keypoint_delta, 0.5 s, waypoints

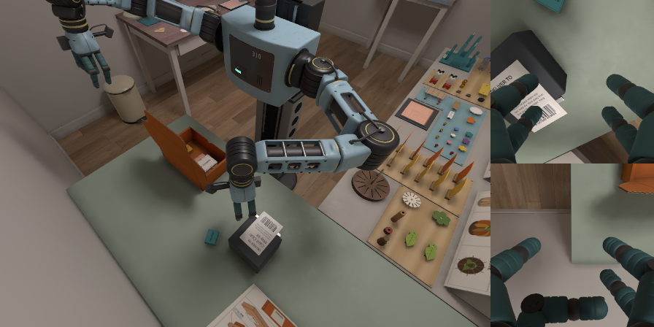R -461 420 638, -10 99 -10, 74 0 -67, 58, tips 19 -37 131, 19 37 131, -19 37 131, -19 20 93. L -6 611 300, 0 100 0, -19 0 98, 63, tips 19 40 131, 19 -40 131, -19 -40 131, -19 40 131. Base. Camera 752, 0 81 59, 100 0 0

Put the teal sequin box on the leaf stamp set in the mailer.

R499500506500499499500499498t500500500i500500500m500500500r500500500 L499498505500500503502499494t500500500i500500500m500500500r500500500 B512513500
